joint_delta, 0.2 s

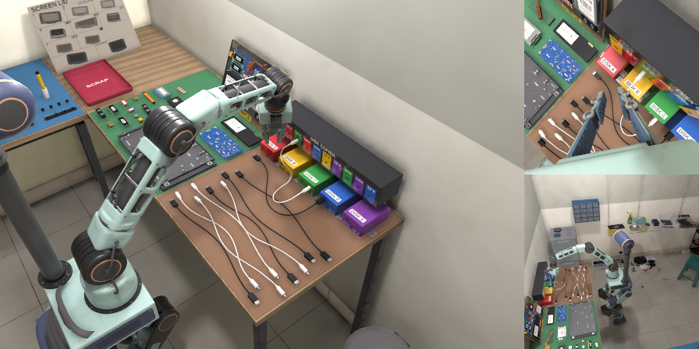R joints 3 36 14 66 8 66 -53, 664 132 163, 18 29 -94, 85 -53 0, 27. Torso joints 234. Base. Camera -32 -771 1082, 42 59 -69, 80 -59 -1

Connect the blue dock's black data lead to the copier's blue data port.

R490537527467494518433500 B500500500
